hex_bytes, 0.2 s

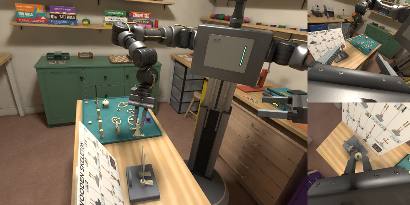R -32 448 668, -12 89 -45, -97 0 26, 20. L 384 259 538, -80 28 54, 56 0 83, 110. Base. Camera 726, 3 45 89, 100 -8 0

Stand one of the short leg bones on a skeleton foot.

85F73E88984F812751E83800800800800800800000800800800
